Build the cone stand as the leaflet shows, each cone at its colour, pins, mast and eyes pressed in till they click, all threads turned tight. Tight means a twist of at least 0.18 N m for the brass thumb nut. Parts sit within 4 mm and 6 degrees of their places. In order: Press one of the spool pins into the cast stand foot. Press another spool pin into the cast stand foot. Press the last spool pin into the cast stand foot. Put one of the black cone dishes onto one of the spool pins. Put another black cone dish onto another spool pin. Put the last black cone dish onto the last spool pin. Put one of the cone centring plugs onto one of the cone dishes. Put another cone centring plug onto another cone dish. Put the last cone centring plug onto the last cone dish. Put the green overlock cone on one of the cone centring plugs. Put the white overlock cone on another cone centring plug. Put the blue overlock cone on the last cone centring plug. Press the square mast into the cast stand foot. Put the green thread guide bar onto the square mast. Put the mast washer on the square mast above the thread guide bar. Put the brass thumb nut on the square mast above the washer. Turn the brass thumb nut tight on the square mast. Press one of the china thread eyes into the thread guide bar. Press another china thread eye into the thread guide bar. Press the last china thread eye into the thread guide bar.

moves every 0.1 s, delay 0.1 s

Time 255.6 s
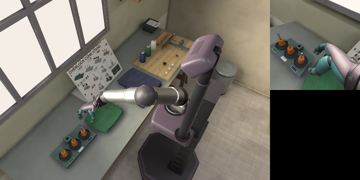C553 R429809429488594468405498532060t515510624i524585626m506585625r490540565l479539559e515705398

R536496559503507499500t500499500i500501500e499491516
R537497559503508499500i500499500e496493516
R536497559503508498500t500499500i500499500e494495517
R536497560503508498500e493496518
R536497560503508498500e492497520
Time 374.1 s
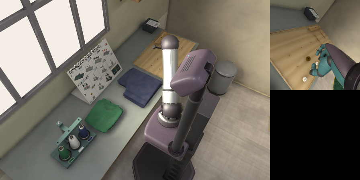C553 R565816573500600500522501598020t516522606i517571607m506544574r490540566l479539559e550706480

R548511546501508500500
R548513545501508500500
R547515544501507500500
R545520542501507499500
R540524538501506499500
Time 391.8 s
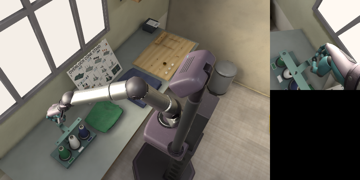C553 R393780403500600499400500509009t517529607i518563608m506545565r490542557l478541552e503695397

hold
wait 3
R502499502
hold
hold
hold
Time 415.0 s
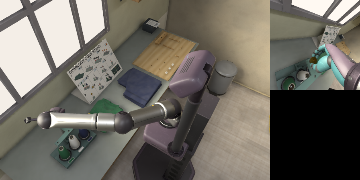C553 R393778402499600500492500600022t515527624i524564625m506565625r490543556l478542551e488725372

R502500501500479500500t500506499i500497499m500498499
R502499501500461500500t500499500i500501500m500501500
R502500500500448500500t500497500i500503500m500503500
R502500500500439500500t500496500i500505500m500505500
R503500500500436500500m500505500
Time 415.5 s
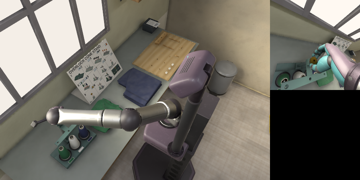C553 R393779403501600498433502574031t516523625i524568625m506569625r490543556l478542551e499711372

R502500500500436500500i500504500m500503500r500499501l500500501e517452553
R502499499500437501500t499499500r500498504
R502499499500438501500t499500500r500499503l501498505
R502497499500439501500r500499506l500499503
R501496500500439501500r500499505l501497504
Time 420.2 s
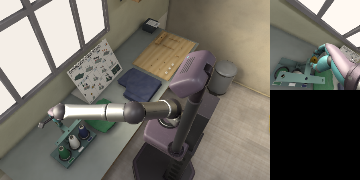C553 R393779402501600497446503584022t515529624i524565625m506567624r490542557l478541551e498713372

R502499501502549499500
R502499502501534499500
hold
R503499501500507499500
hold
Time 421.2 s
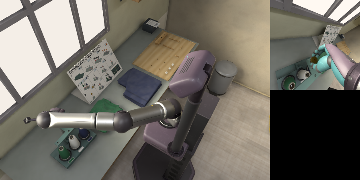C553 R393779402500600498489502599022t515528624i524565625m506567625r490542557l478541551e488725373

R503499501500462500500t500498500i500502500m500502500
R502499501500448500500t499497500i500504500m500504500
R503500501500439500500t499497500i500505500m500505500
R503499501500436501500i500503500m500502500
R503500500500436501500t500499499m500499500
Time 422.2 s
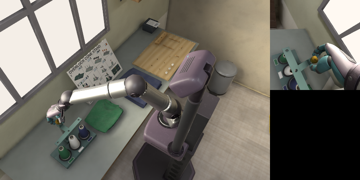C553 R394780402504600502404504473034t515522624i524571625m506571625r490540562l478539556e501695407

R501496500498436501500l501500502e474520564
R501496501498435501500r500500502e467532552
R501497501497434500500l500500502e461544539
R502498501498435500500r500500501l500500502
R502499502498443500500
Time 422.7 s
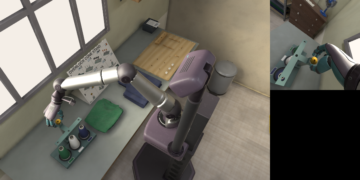C553 R393779402501600503458503409034t515522624i524571625m506571625r490540566l478539558e488708428

R502499503498455500500
R503499502499471499500
hold
R503499501500495499500
hold
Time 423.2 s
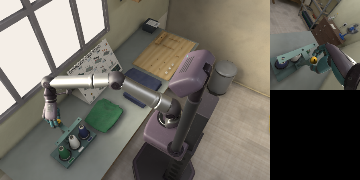C553 R394779402500600502500502400034t515522624i524571625m506571625r490540566l479539559e478721429

hold
Rt500502500i500498500m500499500
Rt500505500i500496500m500496500
Ri500496500
Rt500504500i500496500m500496500
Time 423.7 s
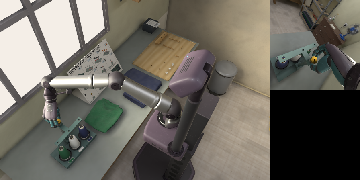C553 R394779402501600502500502400026t515526624i524567625m506568625r490540566l479539559e478721429

Rt500499500i500496500m500499500
Ri500495500m500501500
Rt501505499i499499500m500498500
Rt501512498i499496499m500495499r500500497l500500498
Rt501510498m500496499l501500497
R501499500500507500500i499495498r500500497
R501499500500517500500t501510497i499494498m500495498r500500497l501501498
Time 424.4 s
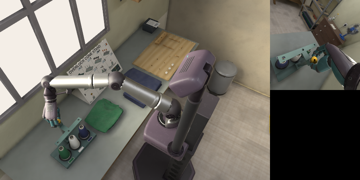C553 R394779402501600502499502400024t515528624i524565626m506567625r490540563l479539557e478721429

R501499499500533500500t501512497m500494498r500500497l501500498
R501499499500548501500m500495498r500500497l500500498
R501499499500559501500r500500497l500500498
R501499500500564501500l500500498
R501499500500565501500r500501497l500501498
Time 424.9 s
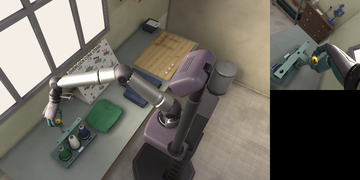C553 R394779402502600501443502418023t515527624i524565625m506567625r490540559l479540554e492702426

R501499500501565501500t501514496i499494498m500494498e530471443
R501500501501563501500t502516496i499493498m499493498l500501499
R501500501501561500500t502517495m499492497r499501499l500501499
R500499501501560500500t503517495
R500499501501561500500r500502499e504523414
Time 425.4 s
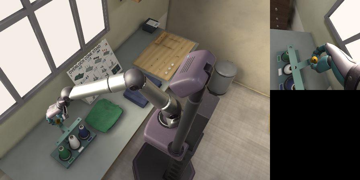C553 R394779402503600498400504506022t514528624i524565625m506567624r490542556l478541551e502695400

R500499501502562501500i498492498
R500498501502563501500
R500498501502564500500
R501498501502565499500
R501499501502560499500
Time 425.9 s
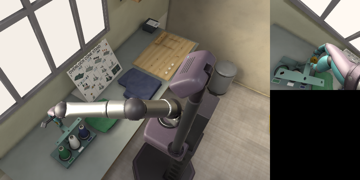C553 R393779402501600496438504578022t515528624i524564625m505566624r490543556l478542551e498712373

R502499501502549499500
R502499501502534499500
R502499501501518499500
hold
hold
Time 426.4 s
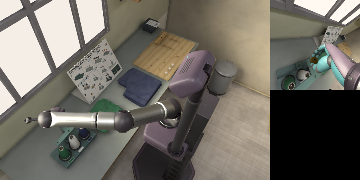C553 R393779402499600498491502600022t514528624i524564625m505566624r490543556l478542551e488725373

hold
R502499500500491499500t501510498i499496499m500496499
R503499500500479499500t500501500i500499500m500499500
R503498500500461499500t500498500i500502500m500502500
R503499500501447500500t500497500i500504500m500504500
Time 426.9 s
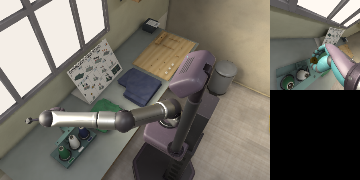C553 R393779402501600497464503593026t514525624i524565625m505567624r490543556l478542551e492720372

R503499499501439500500i500504500m500504500e534451513
R503500499501435501500m500501500
R502500499500435500500t500499500i500502500
R502500499500436501500i500502500m500501500r500499502l501498503
R501499499500438501500i500502500m501502501r500498506l501498506
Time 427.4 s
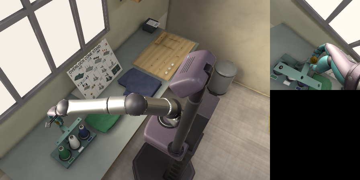C553 R394780403504600499407504535031t514523624i524570625m505569625r490543556l478541552e503699387

R502498499500439501500r500498504
R501496499499439501500t501500500i500501500r500497504l500499502
R501495499499437501500r500498503l500500502e482509573
R501496500498435501500r500499503e474521564
R501497500498434501500l500500502e467533552
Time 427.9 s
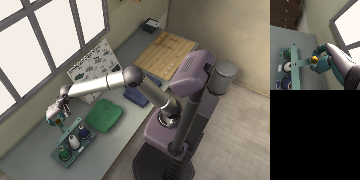C553 R394780402503600502415504448033t515523624i524571625m506571625r491539563l479539558e497697419

R501497501498434501500r500500502l500500502
R501498501498434500500r500501501
R502498502498442500500r500501501
R502499503498454500500r500501501
R503499503499471500500
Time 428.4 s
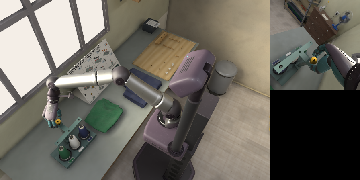C553 R393779402500600502491502400033t515523624i524571625m506571625r491540566l479539560e481716430

hold
R503499500500495499500
R502499500
hold
hold
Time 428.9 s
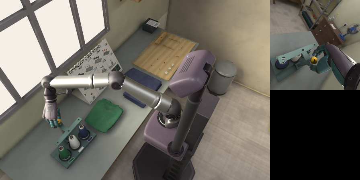C553 R394779402501600502499502400033t515523624i524571625m506571625r491540566l479539560e478722430

Rt500502500i500498500m500497500
Rt500505500i500495500m500495500
Rm500495500
Rt500504500i500495500m500495500
Rt500499500i500495500m500499500
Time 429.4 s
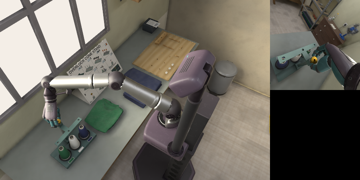C553 R394779402501600502499502400025t515526625i524565626m506567626r491540566l479539560e478722430

Ri500498500
Rt500507498i499498499m500496498
Rt501515496i499496498m500493497r499500497l500500497
Ri499494498m500493497l501500497
R502499500500507500500t501513497r500500497
R502499500500516500500r500500497l501501498
R501498500500533500500m499493498l501501498
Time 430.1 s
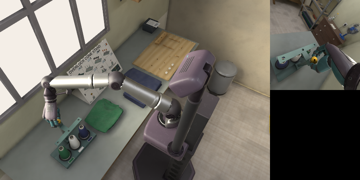C553 R394779402501600502495502400023t515527624i524565625m507566625r490540563l479539557e480719430

R501498500500548501500t501513497r500500497l500500498
R501499500500559501500t501514497m499492498r500500497l500500498e542446484
R502499500500563501500l500500498
R501499500500564501500t502516496i499493498m500492497r500501497l500501498
R501500501500565501500t502518495i499492498m500491497l500501498
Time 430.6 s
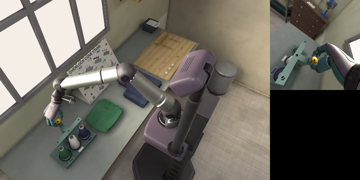C553 R394779402503600501429502430023t514527624i524565625m506565625r490540559l479540553e496699423

R501500501500564501500
R501500501501562500500r500501499l500501499
R501500500501560500500m500491496e510509415
R501500500501560500500r499502499
R501499500501561500500
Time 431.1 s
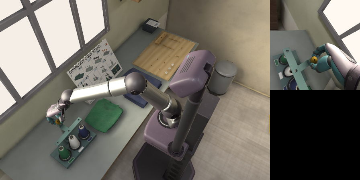C553 R393780402503600498401503515022t515528624i524564625m506565625r490542556l478542551e503697392

R501499501502563500500
R501498501502565500500
R501498500502565499500
R501499500502560499500
R501499500502549499500
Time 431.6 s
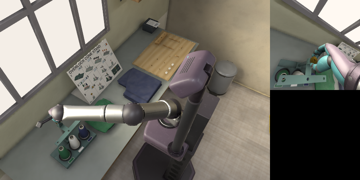C553 R393779402500600496454503589022t515527624i524564625m507565625r490543556l478542551e495717371

R502499500502534499500
R502499500501518499500
Rt504519495
hold
hold
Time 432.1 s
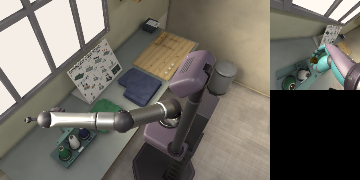C553 R393779402499600498492502600022t514527624i524564625m506565625r490543556l478542551e488725373

R502499500500490500500t503515496i499494498m499493498
R502498500500479500500t501506498i499498499m500497499
R502498500500461500500t500499500i500501500m500501500
R502498500500448500500t499497500i500503500m501503500e534458500
R502499500500439500500t499496500i500504500m500505500
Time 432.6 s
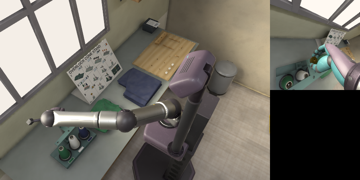C553 R393779402501600497456503590026t515525625i524566625m506567625r490543556l478542551e496715372

R503500500501436501500t499496500i500505500m500505500r500499502l500500502
R503500500500436501500m500503500r500498506l501498505
R502500499500437501500t500499500r500499504l500499503
R502498499500438501500t500501500l501498505
R502498499500439501500i500501500r501498503
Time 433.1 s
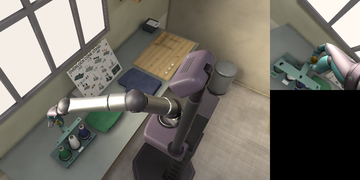C553 R394780402503600499404504526034t515521625i524571625m507571625r490541561l478540555e502696394

R502496500499439501500r501498504
R501496500499437501500l500500502
R501496501498436501500r500500502e474522564
R501497501498435501500
R501497501498434500500r499501501
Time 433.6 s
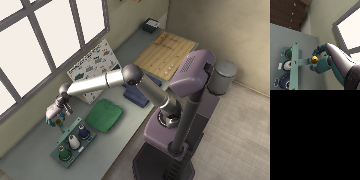C553 R394780402503600503421504439034t515522625i524571625m507571625r491539565l478539559e495700424

R501498501498434500500
R502499502498443500500r500501501
R503500503498455499500
R503499502499472499500
hold
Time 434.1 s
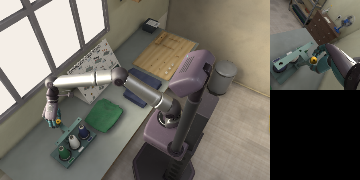C553 R393779402500600502496502400034t515522625i524571625m507571625r490540566l478539559e479720430

R503499501500495499500
hold
R502500501
hold
Rt500503500i500498500m500498500
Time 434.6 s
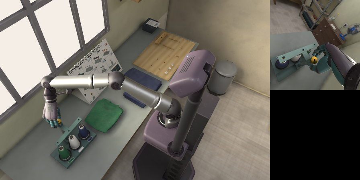C553 R394779402501600502500502400034t515522625i524571625m507571625r490540566l478539559e478722430

Rt500506500i500496500m500495500
hold
Rt500505500i500496500m500495500
Rt500500499i500496500m500499500
Ri500496500
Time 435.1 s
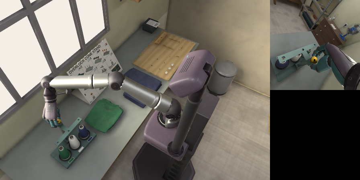C553 R394779402501600502500502400026t515526624i524566625m507567625r490540566l478539559e478722430

Rt500504499i499500500m500498499
Rt501512498i499498499m500494498r500500498l501500499
Rt501517496i499495498m499492497r500500497l501500497
R502499500500507501500t501515496
R502499500500517501500r500500497l501500497
R502498499500533501500r500500497
R502498499500548500500i499494499l500500498
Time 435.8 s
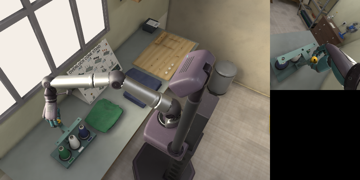C553 R394779402501600502489502401023t515528624i524566625m506566625r490540562l479539556e482716431

R502499499499559500500t501515496r500500497l500500498e541447484
R502499499499564500500t502517495i499494498m500492497l500500498
R501499500500565501500t502519495i499493498m500491497r500501497l500501498
R501499500500565501500l500501498
R501499500500564501500r499501498
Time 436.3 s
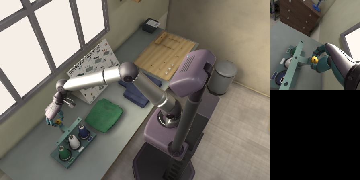C553 R394780402503600500412503453022t514529624i524565625m506566625r491541558l479540552e498696419

R501500500500562501500t503519494l500501499
R501500499501561500500
R500499500501561500500i499492498r500501499l500501499e505523412
R500499500501562500500
R500499500502563500500
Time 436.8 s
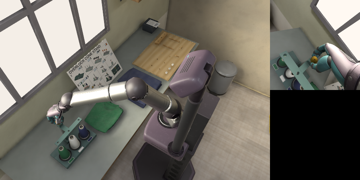C553 R394780402502600497409503542022t515529624i524565625m506566625r490542556l478542551e503699386

R500498500502564500500
R500498500502565500500
R501499500501560500500
R501499500501549500500
R502499500501534499500
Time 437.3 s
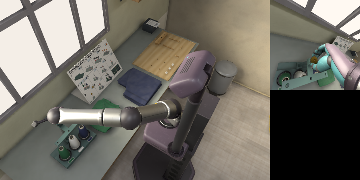C553 R393780402499600497475503597022t514529624i524565625m506566625r490542556l478542551e492720371

R502499500501519499500
hold
hold
hold
R502498500500490500500t503515496i498494498m500492497r500501500
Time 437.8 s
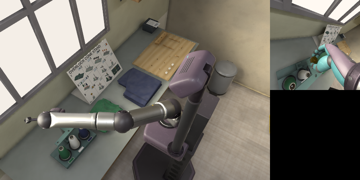C553 R393780402499600498492502600022t514529624i524565625m506566625r490542556l478542551e488725373

R502498500500479500500t501506499i499498499m500497499
R502498500500461500500t500499500i500501500m500501500r500499500
R502498500500448500500t499497500i501503500m500503500r500499500
R502499500500439500500t499496500i501505500m500505500e533450516
R503500500500436500500i500503500
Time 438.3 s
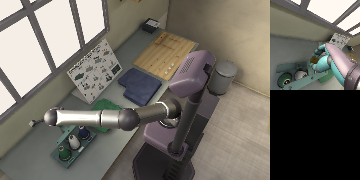C553 R393779402501600497440503580029t514525625i524569625m506569625r490542556l478542551e499711373

R502500500500436501500t500497500i500502500m500502500r500500502l500499501
R502500500500437501500r500500504l500499503
R502498500500439502500r500499503l501498504
R502498500500440501500t501500500r500499506l500500504
R501497500500439501500l500499502
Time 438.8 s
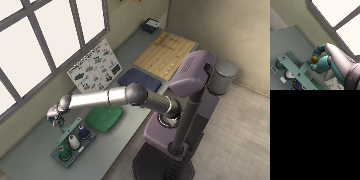C553 R394780402503600499400503509034t514522624i524571625m506571625r490541560l478540554e502695401

R501496500499437501500r500500504l500500502
R501496500498435501500e474522565
R501496501498435501500r500500502l501500502
R501497501498434500500
R501498501498435500500l500500502
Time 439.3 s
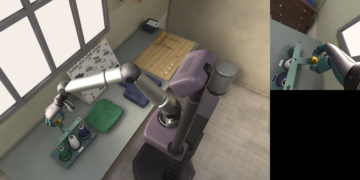C553 R394779402501600503434503425034t515522625i524571625m506571625r490540565l479540557e491703427

R502499502498443499500
R503500503499455499500
R503500503499472499500
R503500502499486499500l501499501
R503499501
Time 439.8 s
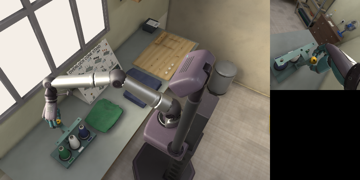C553 R393779402500600502497502400034t515522625i524571625m506571625r490540566l478540559e478721430

hold
hold
Rt500503500i499499501m500498500
Rt500506500i499496501m500495500
Ri500495500
Rt500501500i500493500m500495500
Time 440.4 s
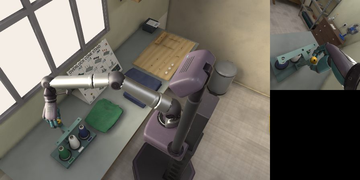C553 R394779402501600501499501400027t515526625i524567626m506567625r490540566l479539560e478722430

Ri500493500m500495500
Rt500503499i500499499m500499499
Rt501511497i499497498m500497498r500500499l500500499
Rt501519495i499495497m500495497r500500497l500500497
Rt501521494i499491498m500492497
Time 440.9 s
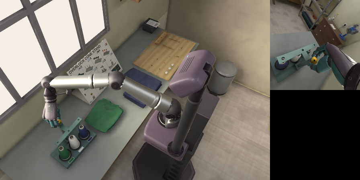C553 R394779402501600501499501400024t515526624i524565625m506566625r490540565l479539559e478722430

R501499500500506500500t501519495r500500497l501500497
R501499499500516500500r500500497l501501497
R501499499500533501500m500492497
R501499499500548501500i498492497r500500497l500500498
R501499500500559501500l500500498
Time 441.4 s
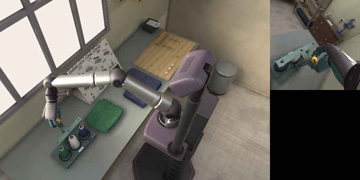C553 R394779402501600502468502405022t515527624i524564625m506565625r491540560l479540554e485711431

R501499500500563501500r499500497l500500498e541451470
R501499500500565501500
R501499500501565501500
R501500501501564501500t503519494r500501499l500501499
R501500501501561501500
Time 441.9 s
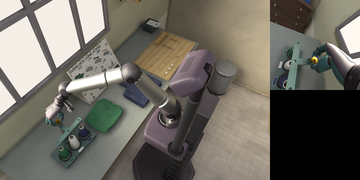C553 R394780402503600500404503471022t514527624i524564625m506565625r490540558l479540552e500695413

R501500501500560501500
R501499501501561501500t504518495r500501499l500501499
R501499501501562501500e498536415
R501498501502564500500
R501498500502564500500r500502499
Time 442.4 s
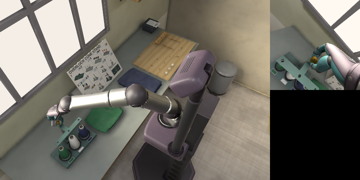C553 R393780402501600497418502557022t516528624i524564625m506565625r490542556l478541551e502703379

R501498500502565500500
R502499500502560500500
R502499500502549500500
R502499501501534499500
R502499501501518499500
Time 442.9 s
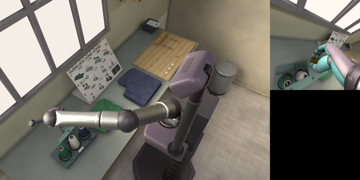C553 R393780402499600499485501599022t515528624i524564625m506566625r490543556l478542551e490723371

hold
hold
hold
R502499500500491500500t502515496i499493498m500494498
R502499499500479500500t501506499i499497500m500498500
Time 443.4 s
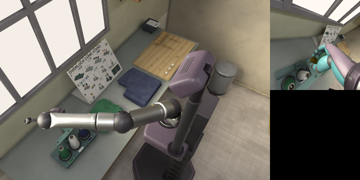C553 R393780402500600499489501599022t515527624i524564625m506565625r490543556l478542551e488725372

R502498499500461500500t500499500i500501500m500501500
R502499499500448500500t499497500i500503500m500503500
R502499500500439500500t499496500i500504500m500505500
R503500500500436500500i500504500
R503500500500436500500i500503500m500502500r500499502l500499501
